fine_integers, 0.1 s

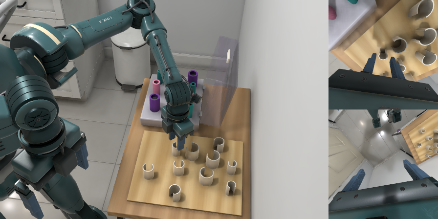R 404 -103 443, 0 0 -100, 0 100 0, 110. L 382 360 73, -1 1 -100, 89 -45 -1, 39. Base. Camera 765 -342 1040, -36 59 -72, 86 52 0
40384,-10328,44250,26,31408,5,11000,38228,35967,7307,-26708,-16346,63,3886,0,0,0

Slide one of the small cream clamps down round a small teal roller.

40398,-10340,44245,36,31408,3,11000,38175,36053,6507,-26695,-16372,49,3886,-23,5,3
